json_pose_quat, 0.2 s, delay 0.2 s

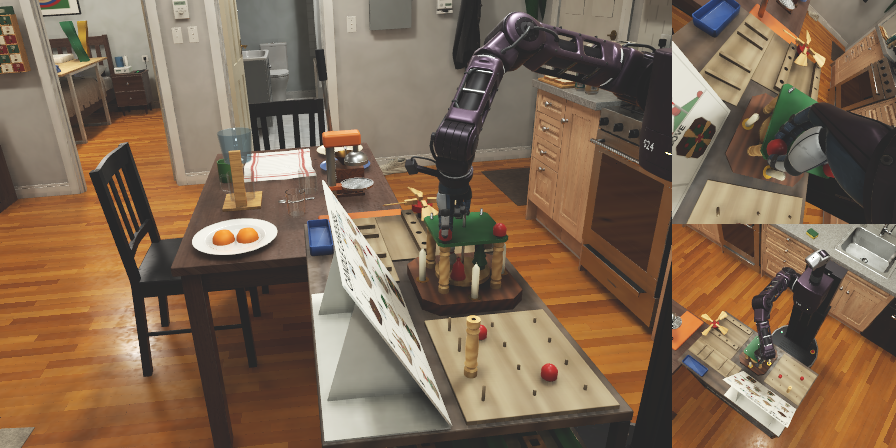R 519 -28 165, 8 24 -97, -29 -92 -26, 20, tips 14 23 105, 20 56 106, 5 55 105, -8 34 51, -18 33 46. Base. Camera 800 914 617, -6 -91 -40, -99 9 -5
{"arm": {"position": [0.519, -0.028, 0.165], "rotation": [0.127, -0.981, 0.148, -0.022], "gripper": 0.020, "thumb": [0.014, 0.023, 0.105], "index": [0.020, 0.056, 0.106], "middle": [0.005, 0.055, 0.105], "ring": [-0.008, 0.034, 0.051], "little": [-0.018, 0.033, 0.046]}, "base": [0.000, 0.000, 0.000]}

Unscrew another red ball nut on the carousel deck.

{"arm": {"position": [0.520, -0.027, 0.164], "rotation": [0.122, -0.934, -0.334, 0.042], "gripper": 0.005, "thumb": [0.012, 0.031, 0.103], "index": [0.019, 0.051, 0.105], "middle": [0.005, 0.051, 0.104], "ring": [-0.008, 0.034, 0.050], "little": [-0.018, 0.034, 0.044]}}
